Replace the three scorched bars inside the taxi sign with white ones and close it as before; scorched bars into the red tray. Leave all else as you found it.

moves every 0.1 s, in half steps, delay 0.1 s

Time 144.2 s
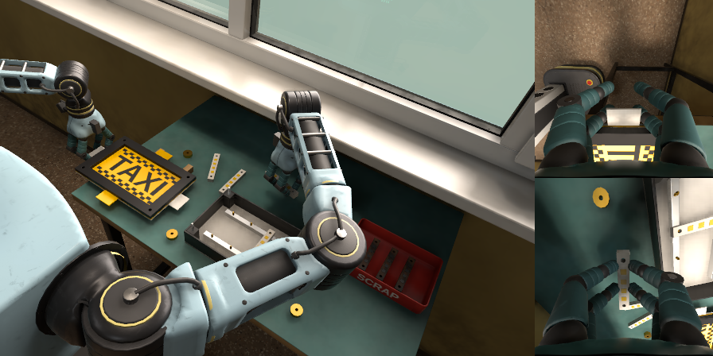C546 R526660400500600501422501437009t519487630i519512630m481513630r481487630e532614324 L402679436500600500554500584025t519520631i519480631m481479631r481521631e331612411

R418498405499616502500
R416500404499620502500
R418500405499620502500
R425508414498608503500
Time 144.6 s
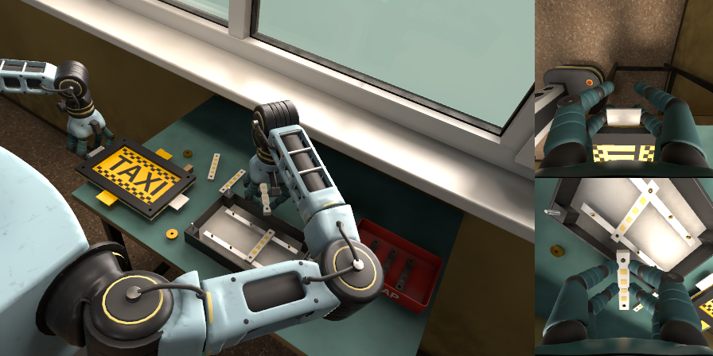C546 R513658385501600502400501498009t519487630i519512630m481513630r481487630e537616313 L402679436500600500554500584025t519520631i519480631m481479631r481521631e331612411

R440524431498584503500
R459540454498556503500
R480548475496530502500
R492544491e500508496
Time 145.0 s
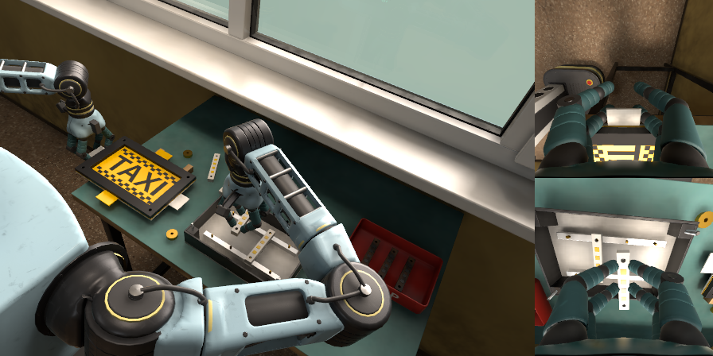C546 R502662373501600501414500550009t519487630i519512630m481513630r481487630e538619306 L402679436500600500554500584025t519520631i519480631m481479631r481521631e331612411

R498530496e501502498
R499514497e501500498
Re499506497
hold
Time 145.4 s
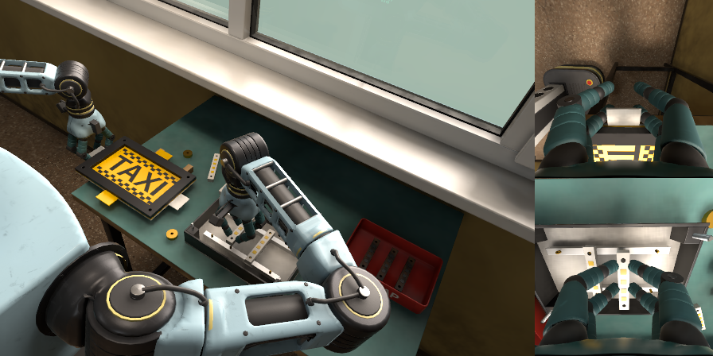C546 R501668372500600500416500555009t519487630i519512630m481513630r481487630e538620305 L402679436500600500554500584025t519520631i519480631m481479631r481521631e331612411

hold
hold
R498514499
R498526499500502500500
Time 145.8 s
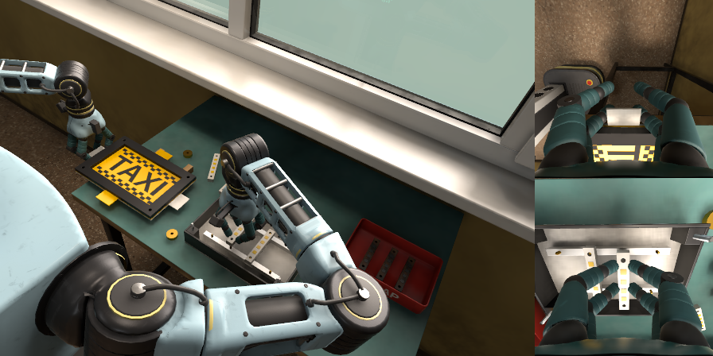C546 R501668372500600500416500555009t519487630i519512630m481513630r481487630e538621305 L402679436500600500554500584025t519520631i519480631m481479631r481521631e331612411

R499528497
R499522497
R499516497
R499514497
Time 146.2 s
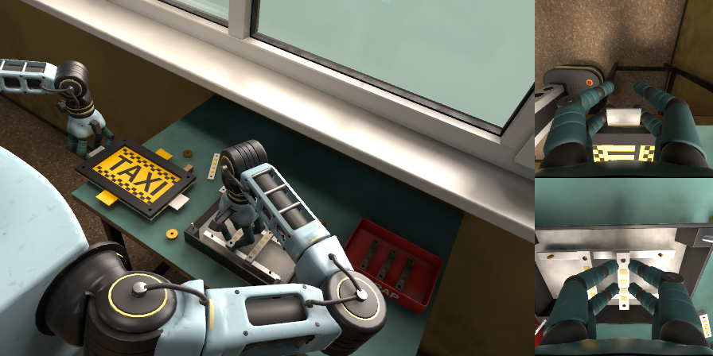C546 R500672372500600500417500556009t519487630i519512630m481513630r481487630e537622305 L402679436500600500554500584025t519520631i519480631m481479631r481521631e331612411

hold
Lm500505498
hold
hold
